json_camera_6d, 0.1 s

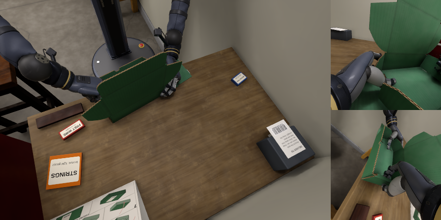R -239 -38 639, 3 59 80, 95 -28 17, 15, tips 12 33 122, 23 61 123, 8 65 124, -10 43 56, -22 42 51. L -28 -89 701, -58 78 23, -57 -60 56, 61, tips 23 -13 126, 23 -89 126, 7 -88 125, -10 -40 63, -21 -39 57. Base. Camera 631, 5 -39 -92
{"right": {"position": [-0.239, -0.038, 0.639], "rotation": [-0.325, -0.755, 0.570, 0.945, -0.281, 0.167], "gripper": 0.015, "thumb": [0.012, 0.033, 0.122], "index": [0.023, 0.061, 0.123], "middle": [0.008, 0.065, 0.124], "ring": [-0.010, 0.043, 0.056], "little": [-0.022, 0.042, 0.051]}, "left": {"position": [-0.028, -0.089, 0.701], "rotation": [-0.577, -0.193, -0.794, -0.573, -0.597, 0.562], "gripper": 0.061, "thumb": [0.023, -0.013, 0.126], "index": [0.023, -0.089, 0.126], "middle": [0.007, -0.088, 0.125], "ring": [-0.010, -0.040, 0.063], "little": [-0.021, -0.039, 0.057]}, "base": [0.000, 0.000, 0.000]}

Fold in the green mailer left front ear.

{"right": {"position": [-0.239, -0.037, 0.639], "rotation": [-0.325, -0.755, 0.570, 0.945, -0.281, 0.167], "gripper": 0.014, "thumb": [0.013, 0.034, 0.122], "index": [0.023, 0.060, 0.123], "middle": [0.008, 0.065, 0.123], "ring": [-0.010, 0.043, 0.056], "little": [-0.022, 0.042, 0.051]}, "left": {"position": [-0.030, -0.089, 0.707], "rotation": [-0.585, -0.192, -0.788, -0.572, -0.591, 0.569], "gripper": 0.052, "thumb": [0.016, -0.017, 0.125], "index": [0.023, -0.082, 0.126], "middle": [0.007, -0.083, 0.125], "ring": [-0.010, -0.040, 0.060], "little": [-0.020, -0.039, 0.055]}, "base": [0.000, 0.000, 0.001]}
